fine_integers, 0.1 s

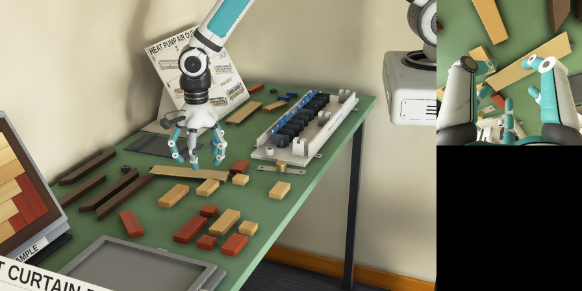R 610 81 65, -1 -1 -100, -3 -100 1, 80, tips 0 -48 147, 45 -15 147, 28 39 147, -29 39 147, -45 -14 147. Base. Camera 283 1420 688, 19 -90 -40, -98 -19 -3
60973,8095,6479,31309,-463,-212,7984,0,-4759,14709,4540,-1518,14693,2818,3856,14675,-2852,3912,14704,-4511,-1440,14699,0,0,0

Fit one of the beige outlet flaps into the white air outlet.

61397,8805,4513,31342,-984,-50,8028,0,-4747,14705,4513,-1497,14704,2788,3872,14671,-2813,3876,14698,-4495,-1458,14710,-5,9,1
